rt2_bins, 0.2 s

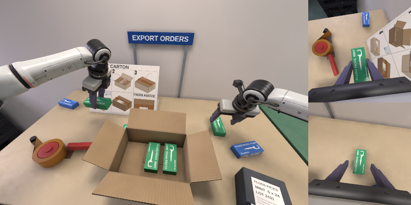R 599 -302 930, 40 -4 -91, -10 -100 0, 87. L 596 306 1019, 15 35 -93, 98 -17 9, 50. Base. Head 4 38. Camera 156 6 1372, 79 5 -61, 7 -100 0

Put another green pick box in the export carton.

0 138 127 104 128 128 128 83 143 104 126 116 104 86 163 128 128 128 128 128
